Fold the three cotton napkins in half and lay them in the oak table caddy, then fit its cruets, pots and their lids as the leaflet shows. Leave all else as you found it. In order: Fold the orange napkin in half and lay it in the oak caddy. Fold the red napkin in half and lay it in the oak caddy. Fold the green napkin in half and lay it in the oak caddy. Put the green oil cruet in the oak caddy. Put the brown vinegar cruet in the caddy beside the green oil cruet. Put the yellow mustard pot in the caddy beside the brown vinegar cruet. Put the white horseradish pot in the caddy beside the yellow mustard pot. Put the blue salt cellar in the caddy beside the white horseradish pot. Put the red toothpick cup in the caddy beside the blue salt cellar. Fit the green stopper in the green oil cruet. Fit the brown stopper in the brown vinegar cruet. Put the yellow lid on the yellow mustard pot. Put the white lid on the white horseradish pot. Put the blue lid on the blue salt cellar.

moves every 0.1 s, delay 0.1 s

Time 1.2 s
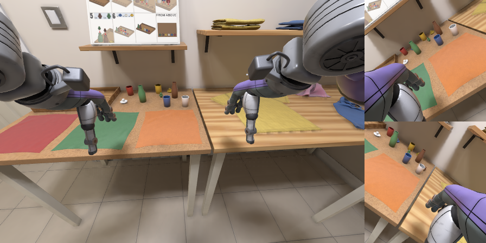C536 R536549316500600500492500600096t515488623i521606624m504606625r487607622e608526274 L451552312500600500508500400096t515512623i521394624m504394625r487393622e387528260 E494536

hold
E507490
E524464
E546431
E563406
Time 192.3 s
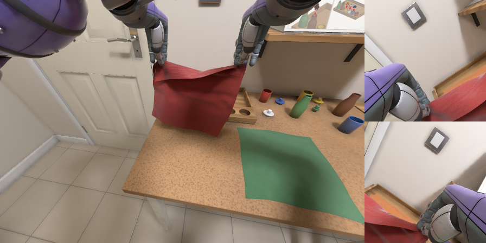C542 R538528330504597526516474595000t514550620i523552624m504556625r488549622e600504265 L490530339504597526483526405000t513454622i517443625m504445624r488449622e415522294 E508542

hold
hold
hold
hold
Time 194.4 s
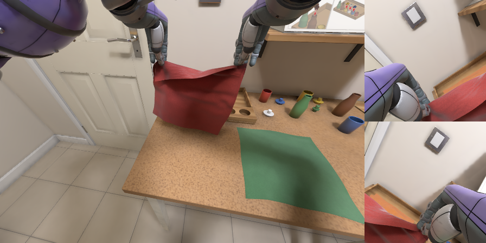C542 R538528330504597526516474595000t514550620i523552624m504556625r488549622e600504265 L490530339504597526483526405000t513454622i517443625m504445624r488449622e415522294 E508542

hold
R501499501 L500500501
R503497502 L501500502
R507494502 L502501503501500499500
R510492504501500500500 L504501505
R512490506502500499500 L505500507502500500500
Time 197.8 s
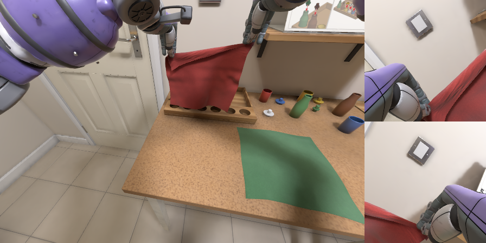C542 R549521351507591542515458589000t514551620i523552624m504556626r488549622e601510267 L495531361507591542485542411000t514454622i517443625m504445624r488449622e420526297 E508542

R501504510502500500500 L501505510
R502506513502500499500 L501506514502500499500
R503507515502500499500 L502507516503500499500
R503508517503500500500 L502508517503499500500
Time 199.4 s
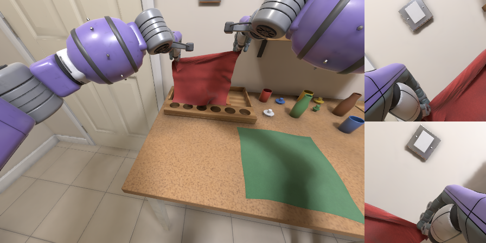C542 R552532377509584554514446583000t514551620i523552624m504556626r488549622e595519276 L499543386509584554486554417000t514454622i517443625m504445624r488449622e428535301 E508542

R501501505501500500500 L501502505
hold
hold
hold
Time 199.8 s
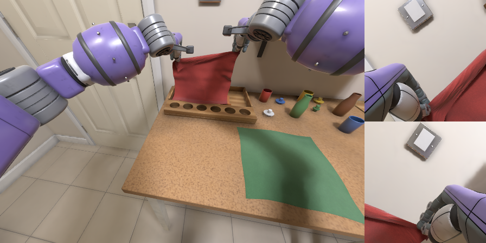C543 R552533380509583555514445582000t514551620i523552624m504556626r488549622e594520276 L499544389509583555486556418000t514454622i517443625m504445624r488449622e429535301 E508542

hold
hold
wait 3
R500500502501500500500 L500500502501500500500
R501500504 L500500504
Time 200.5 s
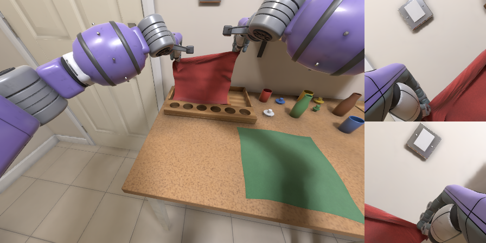C542 R552533380509583555514444582000t514551620i523552624m504556626r488549622e594520276 L499543389509583555486556418000t514454622i517443625m504445624r488449622e429536301 E508542

R501501508502500499500 L501501508502500500500
R502502511502500499500 L501502511502500500500
R503504515503500499500 L502504515503500499500
R503505517504500500500 L502505517504500499500e508502502
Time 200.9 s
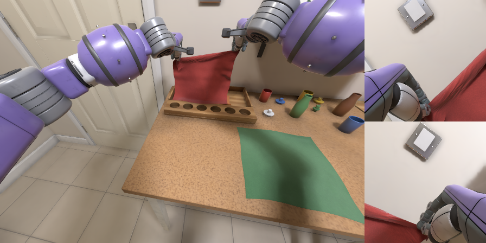C542 R553533384510581557513442580000t514551620i523552624m504556626r488549622e593521278 L499544393510581557486558420000t514454622i517443625m504445624r488449622e431536302 E508542

R502506518504500500500 L502506518504500499500
R502506517503500499500 L502506518503500500500
R502509516503500499500 L502510517503500500500
R502510515503500500500 L502510515
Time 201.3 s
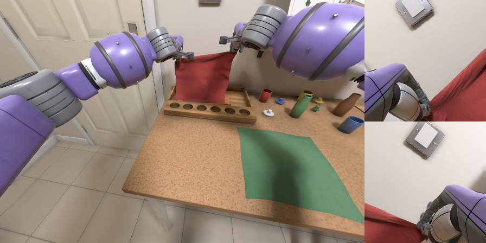C542 R554536391510579561513438578000t514551620i523552624m504556626r488549622e589524280 L500547401510579561487562423000t514454622i517443625m504445624r488449622e435538303 E508542

R502510513502500500500 L502510512502500499500
R502509509 L502509509
R501506506501500500500 L500507506501500500500
R500504504 L500504504
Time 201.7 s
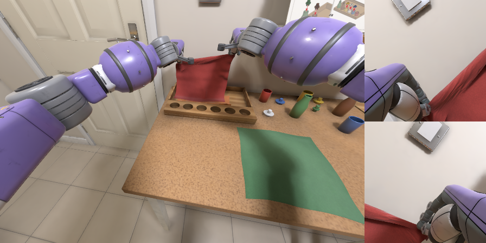C543 R555540396510577563513436576000t514551620i523552624m504556626r488549622e586526282 L501551405511577563487564424000t514454622i517443625m504445624r488449622e439540304 E508542

hold
R501501500
hold
hold
hold
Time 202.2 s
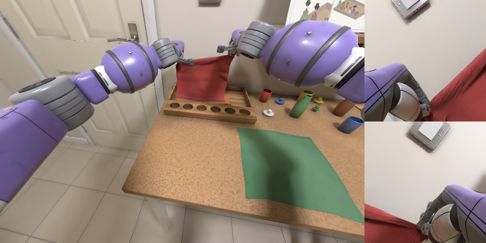C542 R555541397510577563513436576000t514551620i523552624m504556626r488549622e585527283 L501551406511577563487564424000t514454622i517443625m504445624r488449622e440541304 E508542

hold
R500501501 L500501501
R501502503501501500500 L500503503501500500500
R501505506 L500505505
R501507508501500500500 L500508507501500500500
R501510509 L501511509
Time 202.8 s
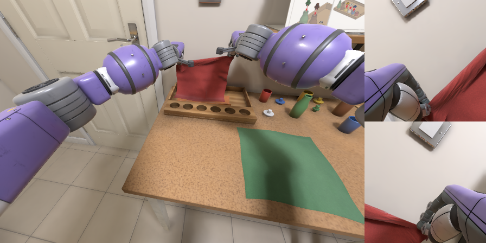C542 R555543399511576564513435575000t514551620i523552624m504556626r488549622e584528284 L501553408511576564487565425000t514454622i517443625m504445624r488449622e441541304 E508542

R501513509501500499500 L502513510
R501514507 L501513508501500500500
R501514504 L500514505
R500515501 L500515501
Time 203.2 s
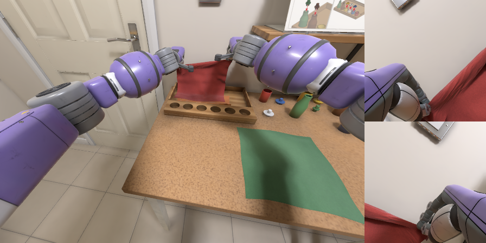C543 R555548402511576565513435575000t514551620i523552624m504556626r488549622e581531285 L502558411511576564487565425000t514454622i517443625m504445624r488449622e445544304 E508542

R500516498499500501500 L500516500499500500500e500504499
R500516496498500501500 L500515499498500500500
R500514494497500500500 L499514497497500500500
R499512493497500500500 L499510496497500500500
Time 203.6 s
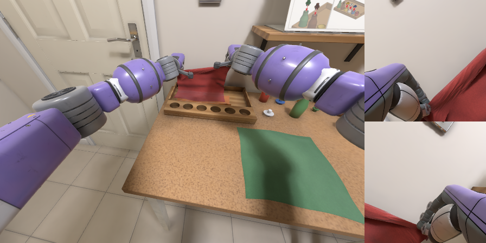C542 R555555401511577563513436576000t514551620i523552624m504556626r488549622e582534285 L502565411511577563487564424000t514454622i517443625m504445624r488449622e446546304 E508542

R499509491497500501500 L499507495497499501500
R499507489496500501500 L499505493496500501500
R499506486495500501500 L499504491496500501500
R498505484495500501500 L498503490495500501500
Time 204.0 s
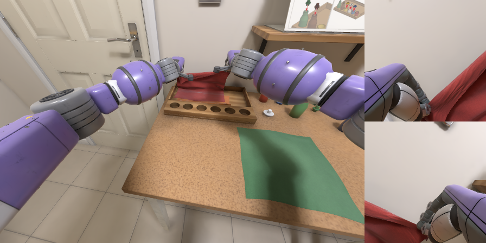C542 R555559397510580559514440579000t514551620i523552624m504556626r488549622e584535284 L502568408510580559487560421000t514454622i517443625m504445624r488449622e444547304 E508542

R498504484495500501500 L498503489495500501500
R498504484495500500500 L498502489495500501500
R498505484495500500500 L498502489495500501500
R498506484495500501500 L498502489495500501500
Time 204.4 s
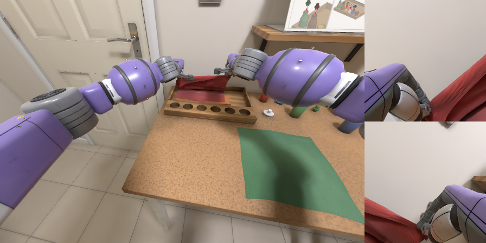C542 R554561389509584553514446583000t514551620i523552624m504556626r488549622e589534281 L501569403509584553486554417000t514454622i517443625m504445624r488449622e441546303 E508542

R498506486495500501500 L499502489495500501500
R498506486495500501500 L499502490495500501500
R498506486495500501500 L498503490495500500500
R499506486495500501500e506495496 L499502490495500500500
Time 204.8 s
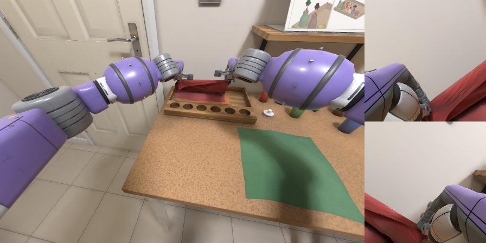C542 R553563383508588547515452586000t514551620i523552624m504556626r488549622e592534279 L500570398507588547485548413000t514454622i517443625m504445624r488449622e438545303 E508542

R499507486495500501500 L499502490495500501500
R499507486495500501500 L499502490495500501500
R498507487495500501500 L498503490495500501500e494495499
R498505489496500500500 L498501491496500501500
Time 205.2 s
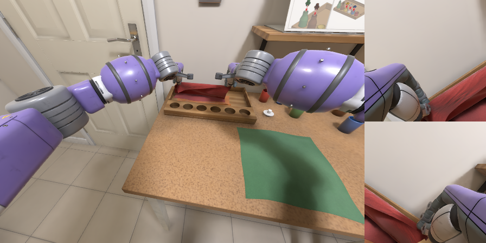C542 R552567377506591541516458590000t514551620i523552624m504556626r488549622e595533277 L500572394507591541485541410000t514454622i517443625m504445624r488449622e436545302 E508542

R499504491497500500500 L499501493497500501500
R500504494498500500500 L500501496
R500503497498500500500 L499501498498500500500
hold
